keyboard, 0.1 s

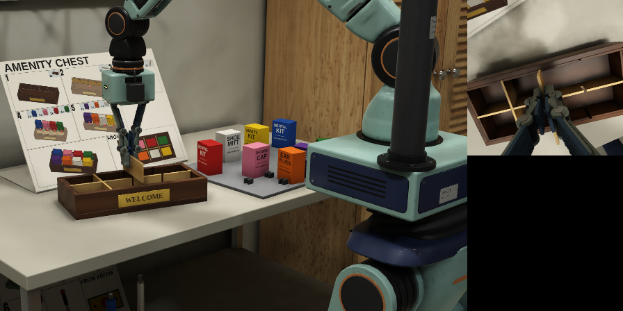R -208 438 1569, 0 100 1, 88 0 47, 3. Base. Camera 1389, 1 26 96, 100 -2 0

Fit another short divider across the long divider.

> f1 s1 x3
